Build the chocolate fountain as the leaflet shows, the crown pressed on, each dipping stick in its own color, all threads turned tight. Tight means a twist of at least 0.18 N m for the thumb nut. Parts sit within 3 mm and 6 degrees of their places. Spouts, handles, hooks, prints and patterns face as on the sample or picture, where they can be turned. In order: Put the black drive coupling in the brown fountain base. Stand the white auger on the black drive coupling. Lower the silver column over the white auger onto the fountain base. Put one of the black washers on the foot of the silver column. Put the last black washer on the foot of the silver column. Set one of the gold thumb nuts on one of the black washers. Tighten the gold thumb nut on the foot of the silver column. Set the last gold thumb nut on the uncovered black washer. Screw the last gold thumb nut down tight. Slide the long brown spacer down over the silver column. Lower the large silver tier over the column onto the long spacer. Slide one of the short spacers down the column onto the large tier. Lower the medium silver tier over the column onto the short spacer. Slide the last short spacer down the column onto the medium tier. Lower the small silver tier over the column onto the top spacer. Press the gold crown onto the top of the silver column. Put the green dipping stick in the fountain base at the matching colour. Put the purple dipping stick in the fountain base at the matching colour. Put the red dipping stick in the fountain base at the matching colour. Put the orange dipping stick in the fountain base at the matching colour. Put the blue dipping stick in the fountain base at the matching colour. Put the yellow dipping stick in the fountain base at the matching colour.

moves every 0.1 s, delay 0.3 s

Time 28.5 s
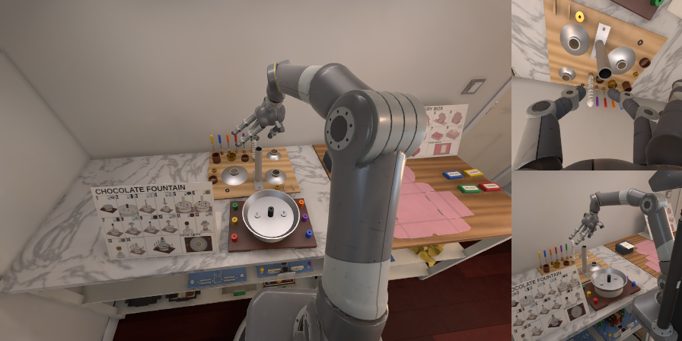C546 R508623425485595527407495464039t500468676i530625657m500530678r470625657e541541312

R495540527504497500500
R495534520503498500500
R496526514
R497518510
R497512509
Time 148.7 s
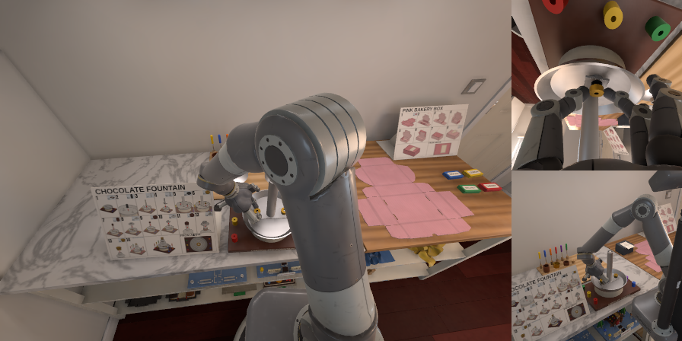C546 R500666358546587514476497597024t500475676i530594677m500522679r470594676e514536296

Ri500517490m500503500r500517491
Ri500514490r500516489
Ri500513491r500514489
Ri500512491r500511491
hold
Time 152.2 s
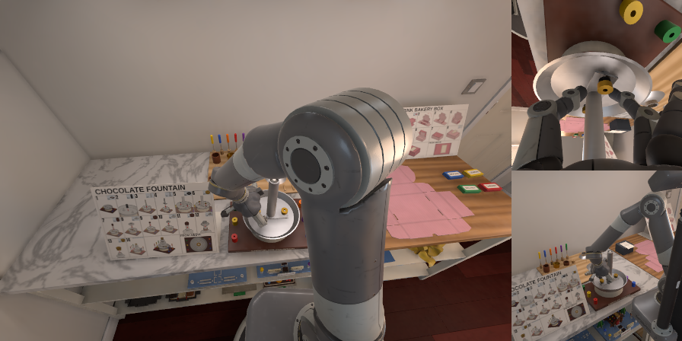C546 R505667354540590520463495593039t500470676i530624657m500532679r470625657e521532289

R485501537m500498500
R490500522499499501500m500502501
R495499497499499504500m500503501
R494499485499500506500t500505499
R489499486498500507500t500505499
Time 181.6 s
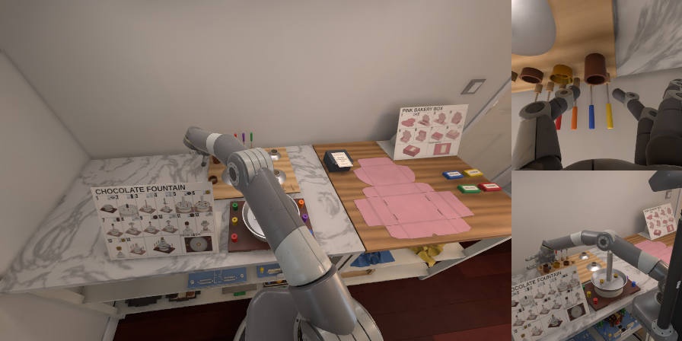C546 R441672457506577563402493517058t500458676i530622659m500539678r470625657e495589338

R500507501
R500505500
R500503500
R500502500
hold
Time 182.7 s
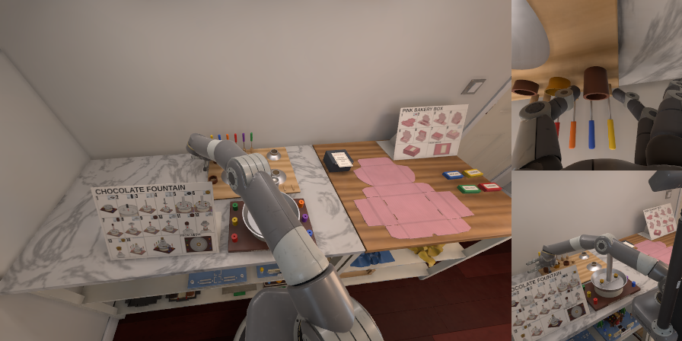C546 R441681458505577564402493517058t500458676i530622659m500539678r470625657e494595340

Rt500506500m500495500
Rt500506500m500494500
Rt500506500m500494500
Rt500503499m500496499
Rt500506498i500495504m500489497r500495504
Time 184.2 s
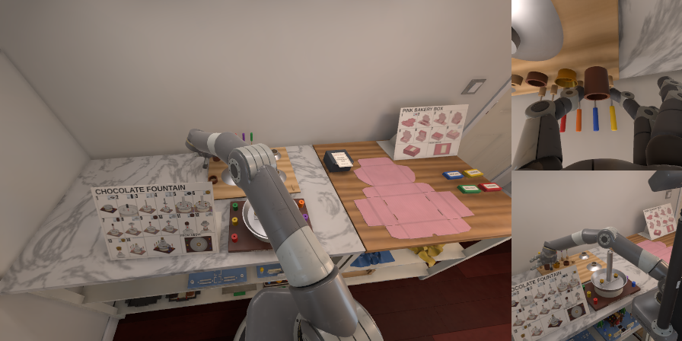C546 R445671453505577563402492518040t500468676i530608669m500531678r470608669e497585337

R526471457496512501500
R526471457496513501500
R526472457496515500500i500498501r500497501
R526472457496517500500
R526472458496518500500
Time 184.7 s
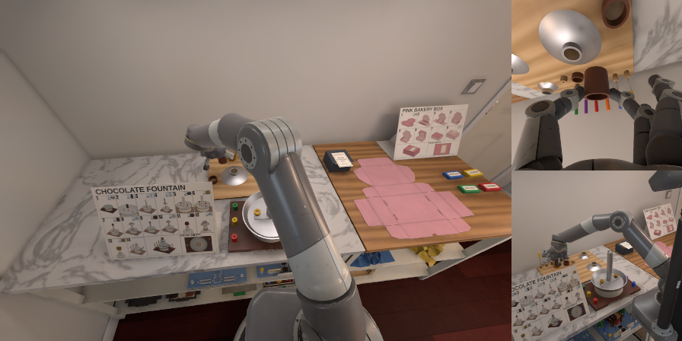C546 R458655430514580559406491534040t500468676i530596675m500531678r470597675e505558323

R527472459497518499500
R527471459498519498500
R526470458499519498500
R527470459499518498500
R528470460499518498500
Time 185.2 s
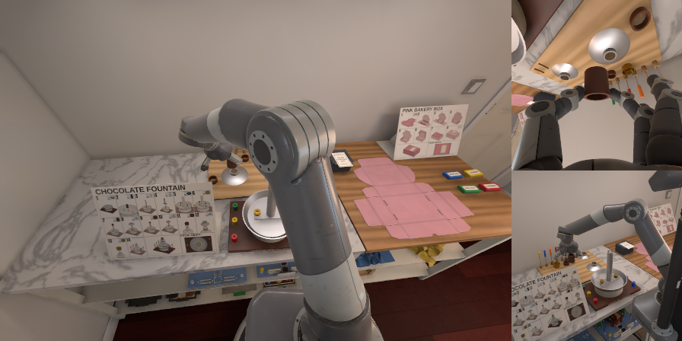C546 R474639407530582548422492562040t500468676i530595676m500531678r470594676e511543307

R528470461500517497500
R528470461501516497500
R529469462501515497500
R530467463501513497500
R530467464501511497500
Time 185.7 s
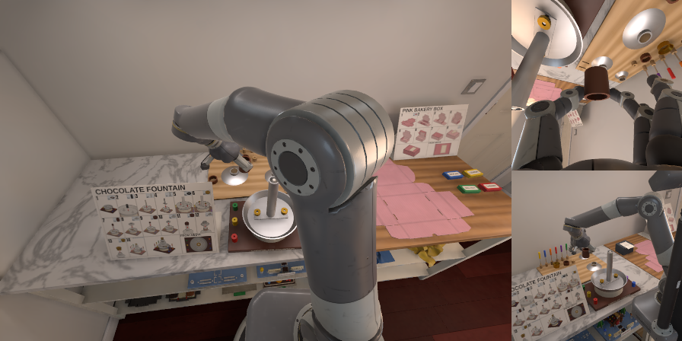C546 R489623384546581537445493583040t500468676i530595676m500531678r470594676e518533290

R529469466501509497500
R528472471500506498500
R524479477499504498500
R518489484
R511500492500502499500
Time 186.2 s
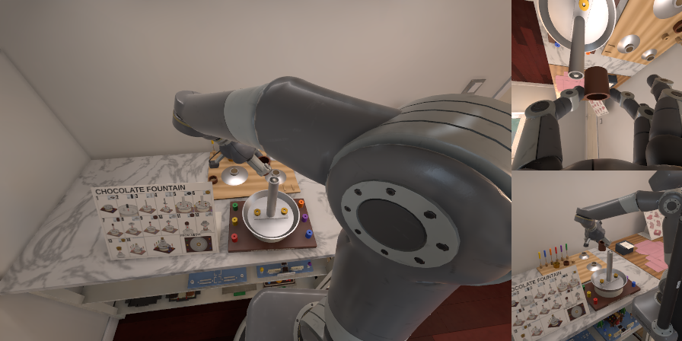C546 R506605364555578530462492592040t500468676i530595676m500531678r470594676e528526273

R505509497
R501513499
R499511500
R500508500
R500505500
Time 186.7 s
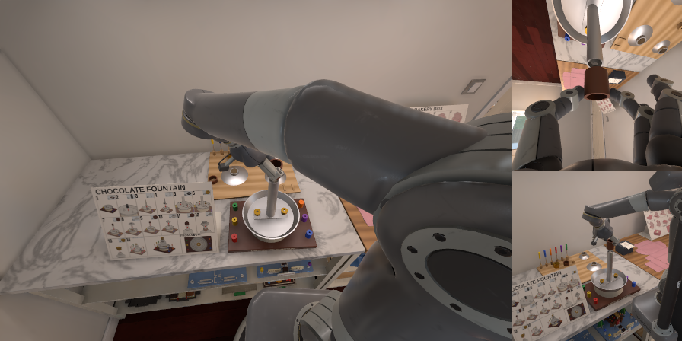C546 R513604358557577528465492593040t500468676i530595676m500531678r470594676e534525264

hold
hold
hold
hold
hold
R500500500
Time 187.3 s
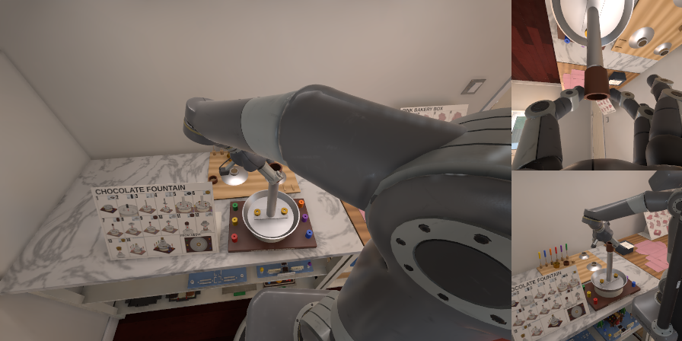C546 R513607358558577527465493594040t500468676i530595676m500531678r470594676e533525266

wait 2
R501501500
R501501499
R501501499
R500502500
R500503500
R500504500
R500505500
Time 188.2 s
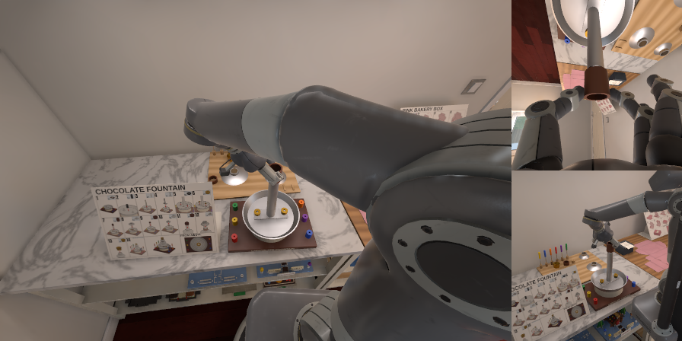C546 R514608358557577527465492594040t500468676i530595676m500531678r470594676e533525265

R500505500
R501505500
R501504500
hold
hold
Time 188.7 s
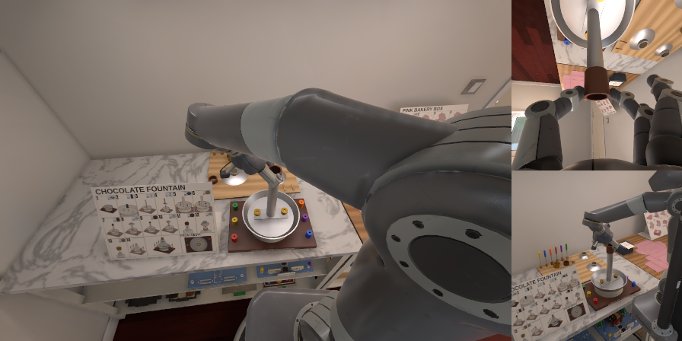C546 R514610358558577527465493594040t500468676i530595676m500531678r470594676e533525266

hold
R500504500
R500511500
R500520500
R500528500
R500534500
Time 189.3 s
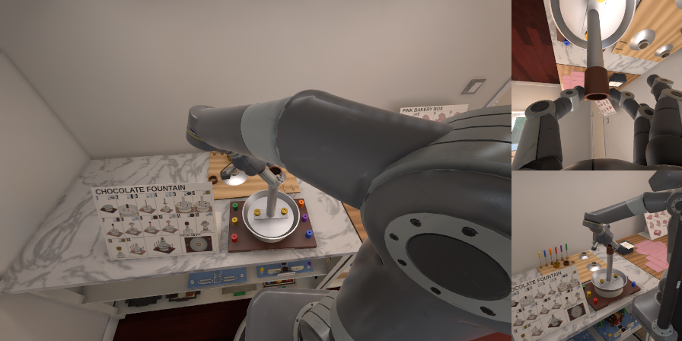C546 R514612358557577527465493594040t500468676i530595676m500531678r470594676e533525267

R500536499
R500537500
R500537500
R500537500
R500536500
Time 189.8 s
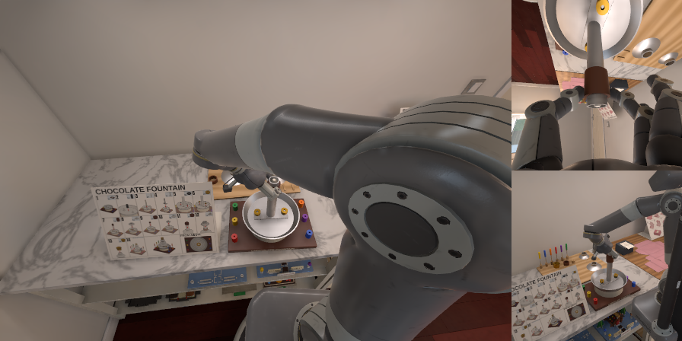C546 R514628358558577527466493594040t500468676i530595676m500531678r470594676e529526272

R500536499
R500535499
R500529500
R500522500
R501515499
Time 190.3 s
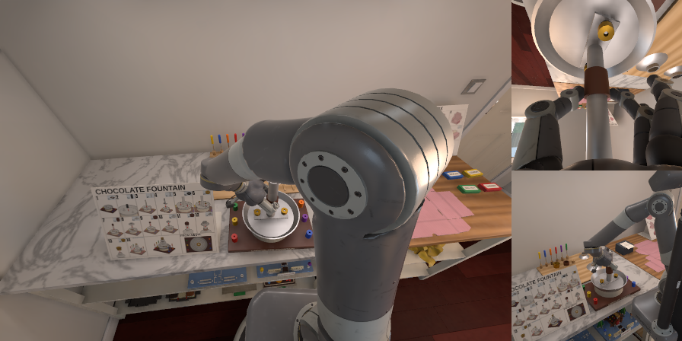C546 R514648358558577527466493594040t500468676i530595676m500531678r470594676e522530283

R500510500
R500507500
R500505500
R500503500
R500503500
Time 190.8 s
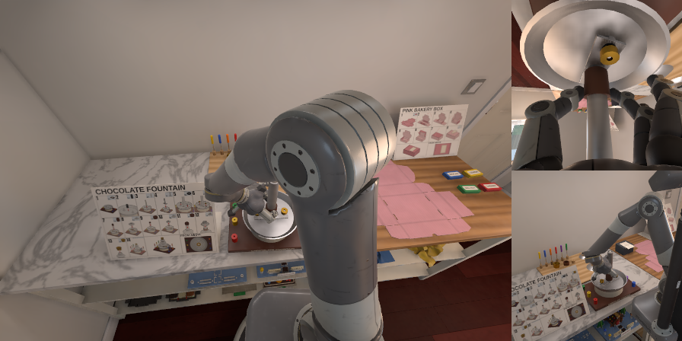C546 R514660358558577527465493594040t500468676i530595676m500531678r470594676e517533290

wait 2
Rt500509498m500485496
Rt500503499m500495499
Rt500499500m500501500
Rt500498500m500502500
R499499499t500497500m500503500
R496495497t500496500m500504500
R491488495t500492500i500513493m500506500r500514493
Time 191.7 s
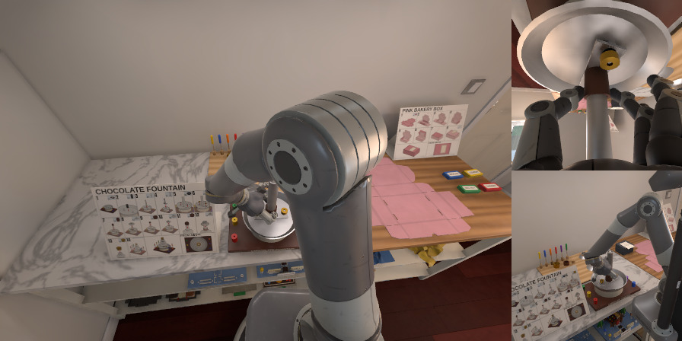C546 R513662358558577528465492593042t500467676i530595676m500532678r470594676e516533291

R487482494t500494500i500520489r500517491
R481473494r500521488
R475466496499499500500i500517489r500517488
R470460504i500511492r500513490
R467458515499499500500i500508493r500505495
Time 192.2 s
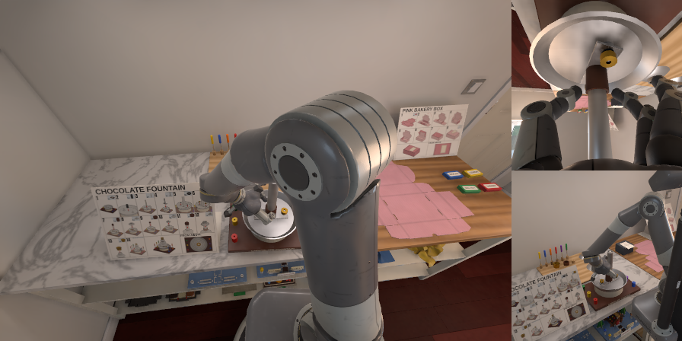C546 R510657356557577528465492593055t500460676i530605670m500538678r470605671e517532288

R466464528499498500500i500503497r500505496
R467472539i500505496r500505496
R471484548500498500500i500505496r500503497
R474495553499497500500i500504496r500503497
R477504556499496500500r500502498
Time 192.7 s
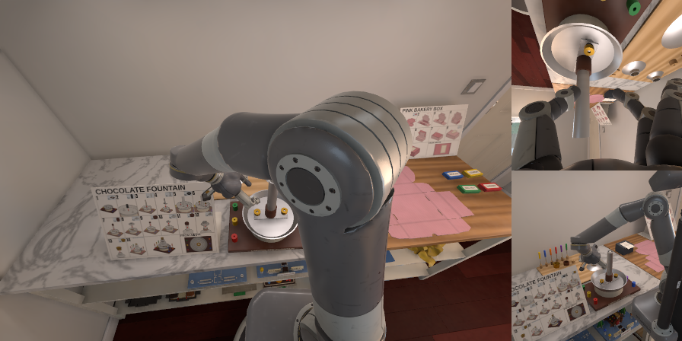C546 R493636361556578528463493593057t500459676i530620661m500539678r470620661e517531285

R479513556500496500500i500502498
R482521554500496500500i500503497
R484527553500496501500
R486532551501496501500i500504496
R488536548501496501500
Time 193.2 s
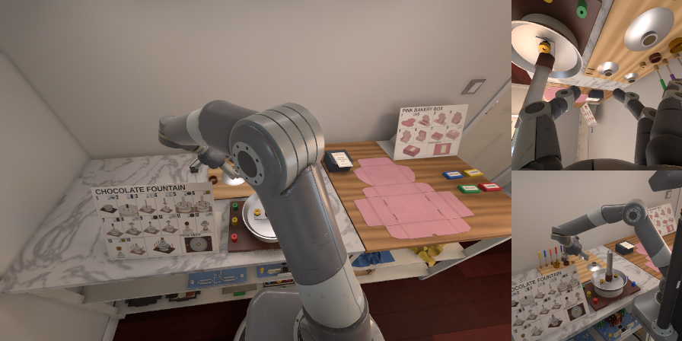C546 R478634389554579529458496591057t500459676i530621660m500539678r470624657e504543303

R489541545
R491543542500497500500
R493542535
R496538527501498501500
R499531518
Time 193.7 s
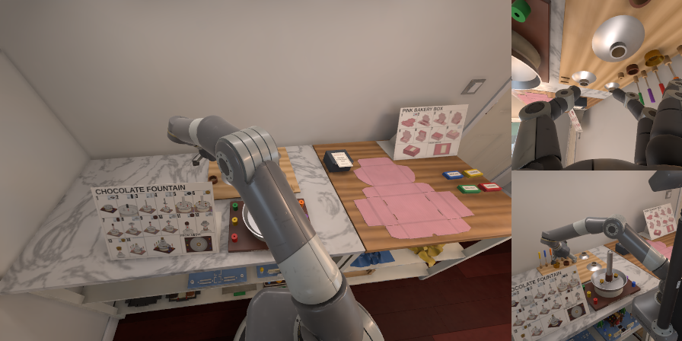C546 R470652416552580531454496589057t500459676i530621660m500539678r470624657e494566323

R500524512
R501517507
R501512503
R501508501
R501506500
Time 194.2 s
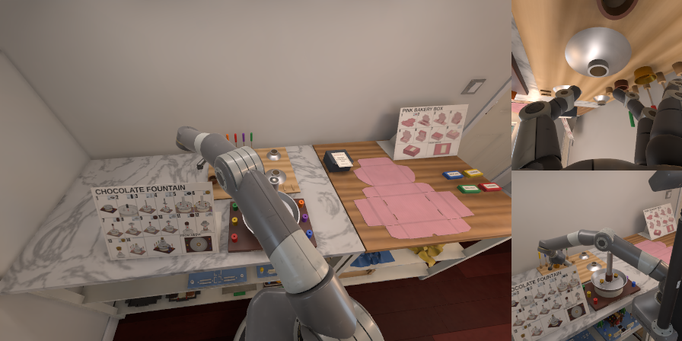C546 R468670429551580531452497587057t500459676i530621660m500539678r470624657e489585332

hold
hold
hold
hold
hold
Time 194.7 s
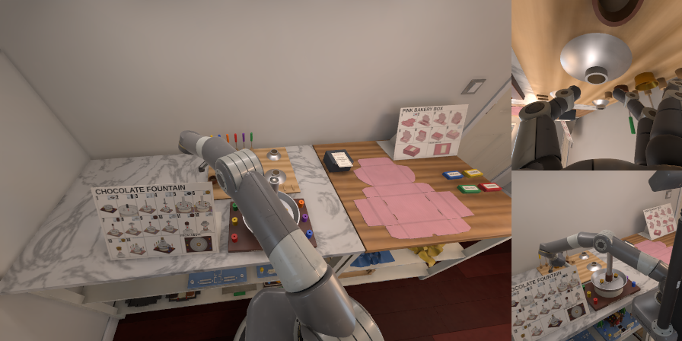C546 R468675430551580532451496587057t500459676i530621660m500539678r470624657e489587333

R501504501
R501508501
R501512501
R502514501
R502513501501500500500
R501510501
R500506500
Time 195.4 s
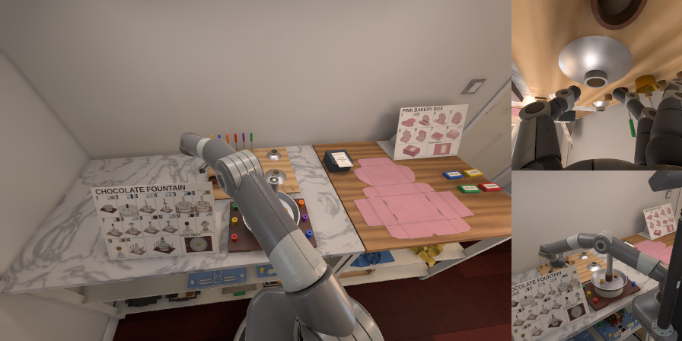C546 R468678430551580532451496587057t500459676i530621660m500539678r470624657e489589334

R501504500e503503504
R501503500
R501502500
hold
hold
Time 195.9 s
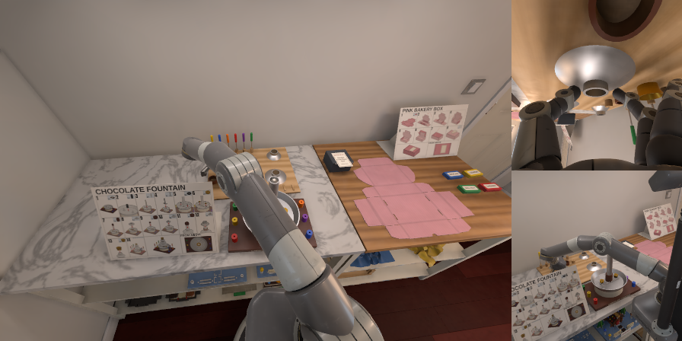C546 R469683431551579533451495587057t500459676i530621660m500539678r470624657e489591335

hold
hold
Rt500504501i500503497m500495500
Rt500504500
Rt500505500m500495500
R500501501500500500500t500505500m500495500
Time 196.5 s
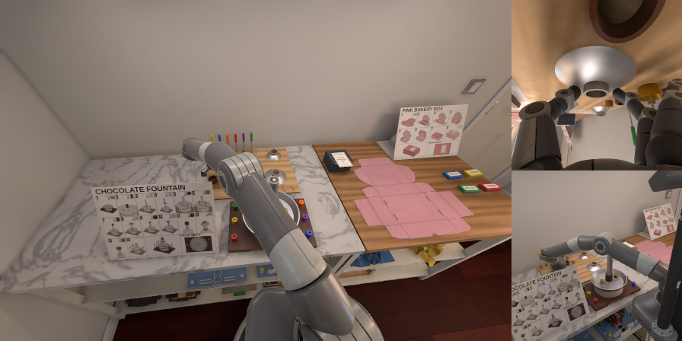C546 R469683431551579533451495587057t500459676i530621660m500539678r470624657e489591335

Rt500505500m500495500
Rt500505500m500499500
Rt500505500
Rt500506500
hold
Rt500506500
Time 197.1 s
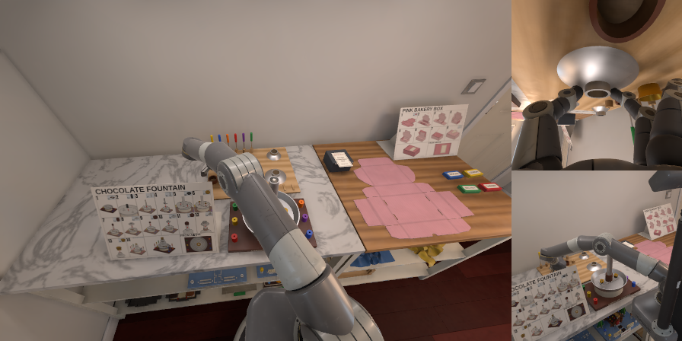C546 R469683431551579532451496587047t500465676i530620661m500535679r470624657e489592336

Rt500506499m500498499
Rt500506499m500498499
Rt500506499m500498499
Rm500499500
Rt500505500
Rt500505500m500499500
Rt500505500
Rt500506499
Rt500506499m500498499
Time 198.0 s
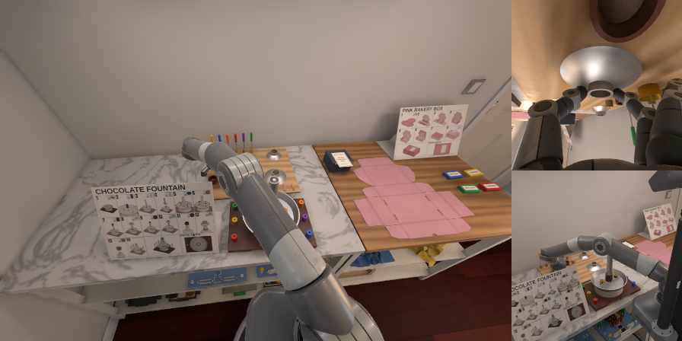C546 R469683431551579532451496587044t500472676i530620661m500539679r470624657e489592336

Rm500498499
Rt500506500m500498499
Rt500504499m500492499r500499501
Rt500508497i500500499m500482497r500493506
Rt500513495i500496503m500473494
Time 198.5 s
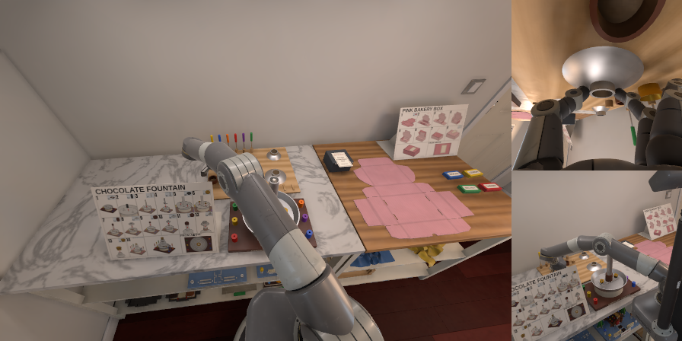C546 R469683431551579532451496587043t500475676i530620661m500542679r470624657e489592336

R500500500t500513495i500494505r500492506
R500496500t500514495i500495504r500492506
R501489500i500496503r500492506
R502480498t500512496m500478495r500492505
R504472494t500513495i500497502m500477494r500492505
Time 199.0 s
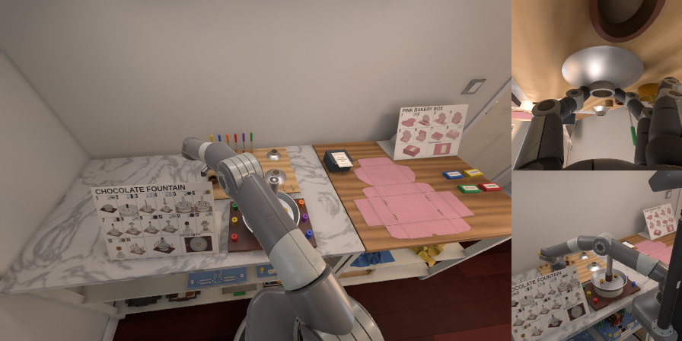C546 R469683431551579532451496587040t500477676i530613667m500540678r470616664e489592335

R506464489t500512496m500478495r500492505
R510457484t500514495m500476494r500492505
R513452479i500499501r500492504
R515450475
R517451473r500496502
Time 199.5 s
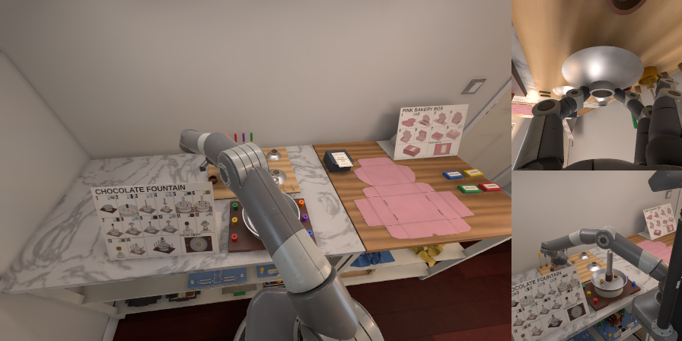C546 R471669427551579533451495587040t500477676i530608670m500540678r470604672e492581332

R518452472r500496501
R519453470
R519454468
R519456467
R520457467
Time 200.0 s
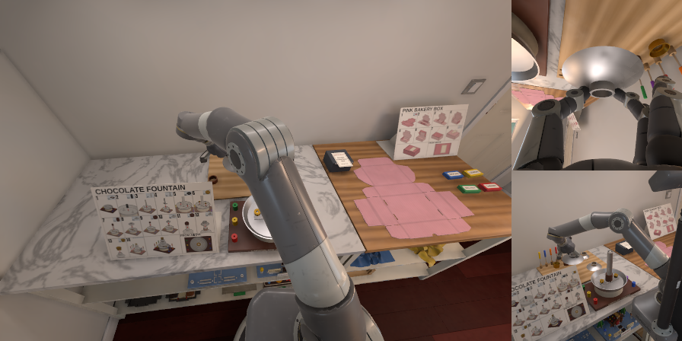C546 R480642413551580533451495587040t500477676i530606672m500540678r470595676e501556318

R522459465
R523461463
R523463462
R524465460
R525469458
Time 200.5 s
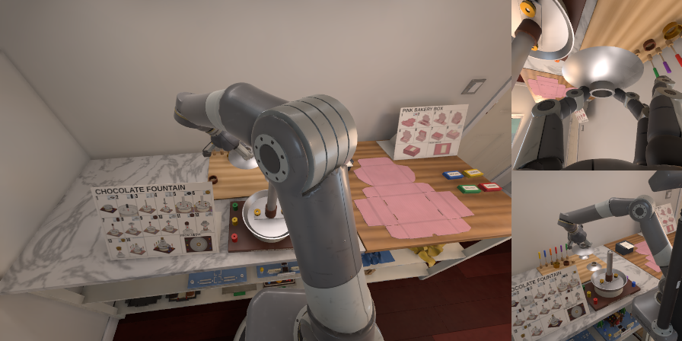C546 R491619394550580533451495587040t500477676i530606672m500540678r470594676e513537298

R526474457
R527481456
R525490458
R520502467
R513511478
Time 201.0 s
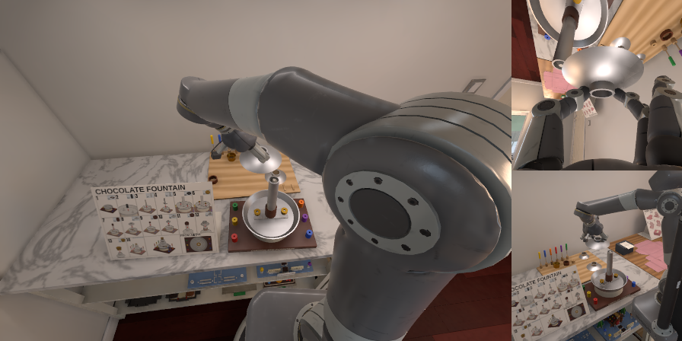C546 R505602371550580534451495587040t500477676i530606672m500540678r470594676e528527274

R506515490
R502515497
R500512499
R500508500
R500505500
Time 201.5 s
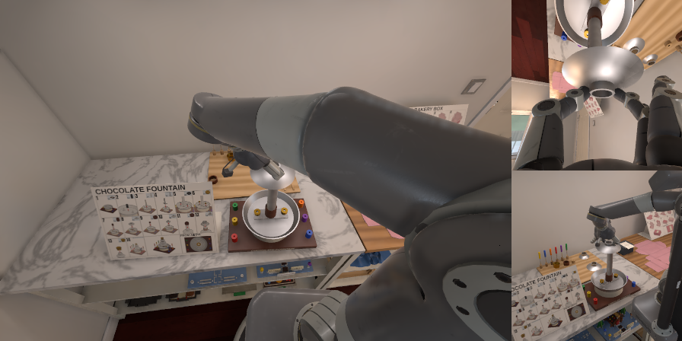C546 R513606358551579533451495587040t500477676i530606672m500540678r470594676e537525260

R500503500
hold
hold
hold
hold
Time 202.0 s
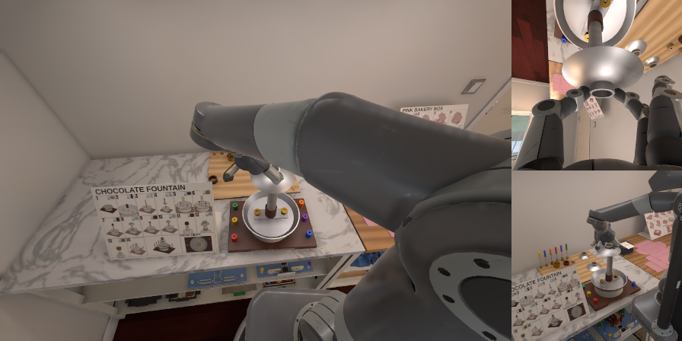C546 R513609358551579533451496587040t500477676i530606672m500540678r470594676e536525261

hold
R501500498
R503500496499500499500
R503500496
R503500496499500499500
R502500496499500499500
R502500497499500499500
R501500499
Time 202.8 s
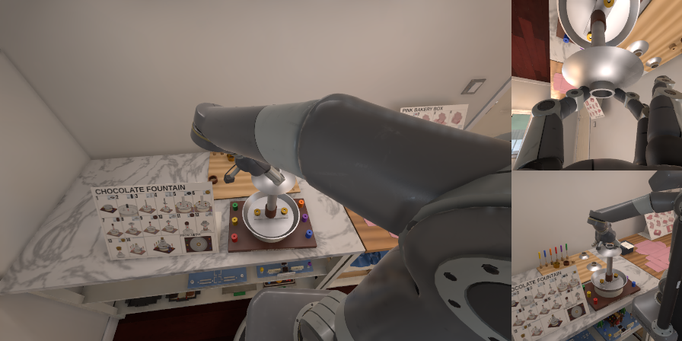C546 R514610357552579532451497587040t500477676i530606672m500540678r470594676e537525261

hold
hold
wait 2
R500501500
R500502500
R500504500
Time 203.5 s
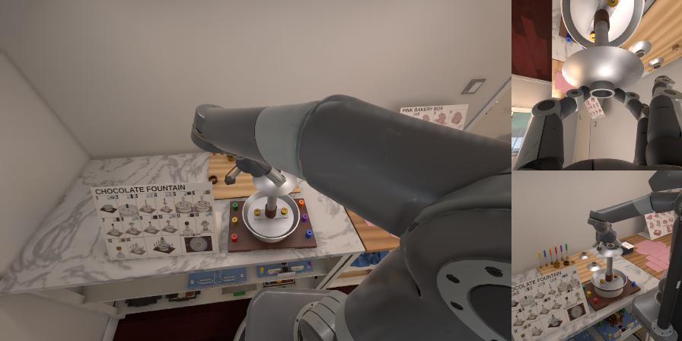C546 R515610356553579531451499587040t500477676i530606672m500540678r470594676e537525260

R500505500500500501500
R500505500
R500504500
R500502500
hold
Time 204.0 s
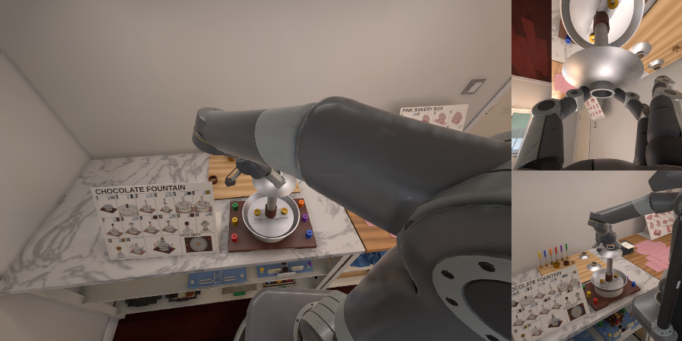C546 R515612356552580531451498587040t500477676i530606672m500540678r470594676e536525261

hold
R500504500
R500509500
R500517500
R500524500
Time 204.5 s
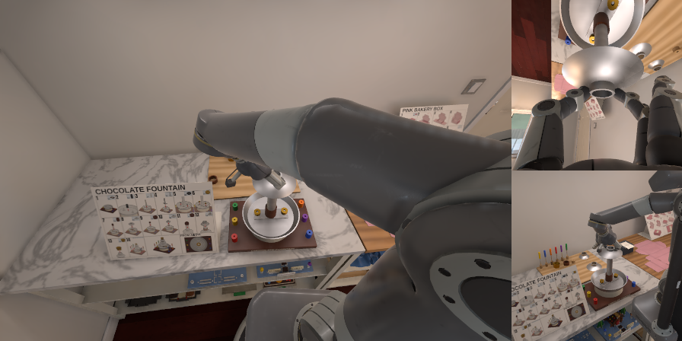C546 R515613356552580531451498587040t500477676i530606672m500540678r470594676e536525261

R500530500
R500533500
R501534500
R501534500
R500533500
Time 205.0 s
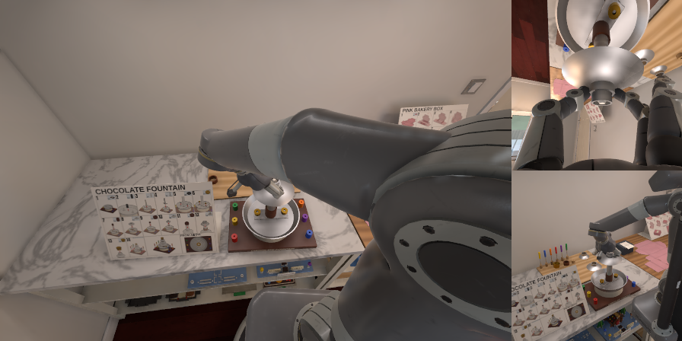C546 R515626356553579531451499587040t500477676i530606672m500540678r470594676e534525265

R500531500
R500526500
R500520500
R500514499
R500509499
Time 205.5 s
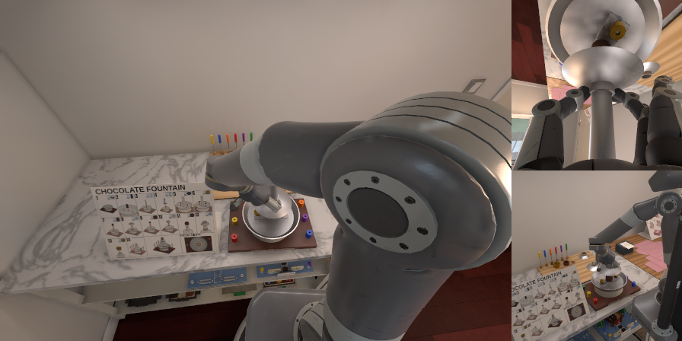C546 R515644356553579531451499587040t500477676i530606672m500540678r470594676e528527275

R500505500
R500503500
R500503500
R500503500
hold
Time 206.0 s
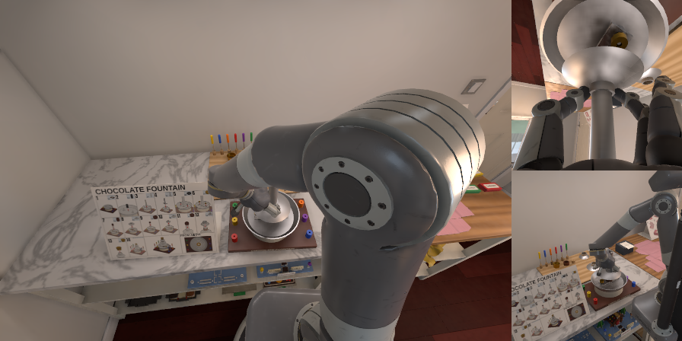C546 R515651356552580531451498587040t500477676i530606672m500540678r470594676e525528279

hold
Rt500507498m500487498
Rt500501500i500501500m500499500
Rt500498500m500501500
Rt500497500m500502500
R499499499t500496500i500500501m500503500
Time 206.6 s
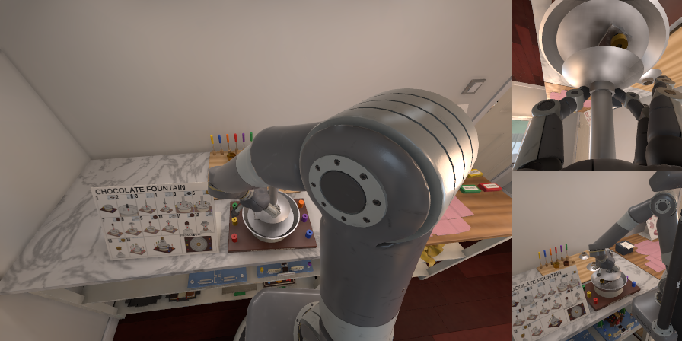C546 R515652356552580531451498587040t500477676i530606672m500540679r470594676e525528280

R497495497t500488500i500505497m500507500r500509496
R493489495t500484500i500511492r500519490
R490484495i500508494m500503500r500518490
R483480498i500512491m500498500r500516490
R476476504t500497500i500509492m500495500r500512491
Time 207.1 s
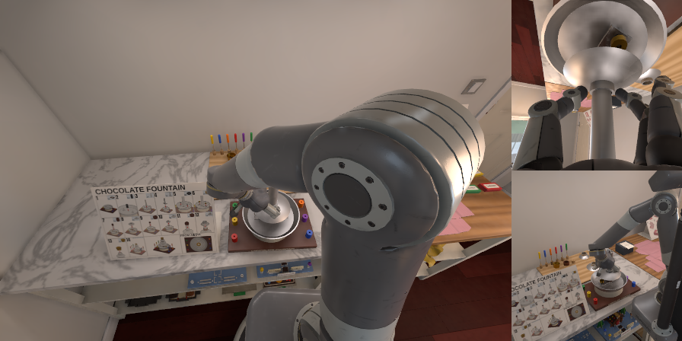C546 R514650355552580531451498587054t500469676i530607671m500546679r470599674e525528279

R468475515499499500500i500509493m500493500r500510492
R462477525499498500500i500505496m500494500r500507494
R460481532499496501500i500505496
R461484536499495501500i500505495
R462488539500495501500i500504496
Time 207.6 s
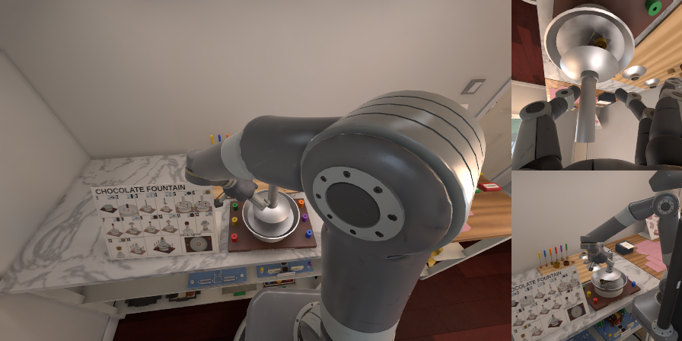C546 R501638359551580531450499587061t500459676i530618663m500543679r470621659e524528278

R461494540500494502500i500504496
R461500540500493502500i500503497
R462504540500493502500
R463511539501493502500
R464518538501493502500i500503497
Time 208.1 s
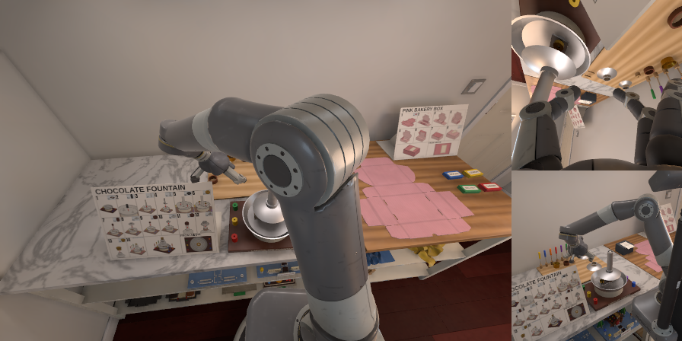C546 R478631379547582534442499582058t500459676i530620661m500540679r470624657e513535292

R465525536500492502500i500503497
R467532533500492502500i500503497
R470537530501493502500i500507494
R473541528501494502500
R476543526501495502500i500508493
